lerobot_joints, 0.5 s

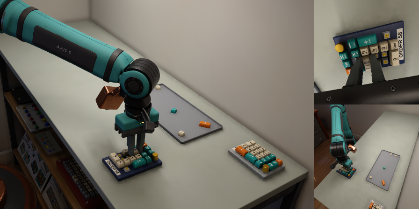R joints 46 6 100 0 75 -142, 511 -465 40, 0 0 -100, -100 -10 0, 17. Camera 138 -1164 658, 45 73 -51, 87 -48 8
{"j1.pos": 46.0, "j2.pos": 5.7, "j3.pos": 99.7, "j4.pos": 0.1, "j5.pos": 74.7, "j6.pos": -141.6, "grip.pos": 15}

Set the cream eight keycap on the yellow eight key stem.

{"j1.pos": 46.0, "j2.pos": 5.7, "j3.pos": 99.6, "j4.pos": 0.1, "j5.pos": 74.7, "j6.pos": -141.7, "grip.pos": 29}
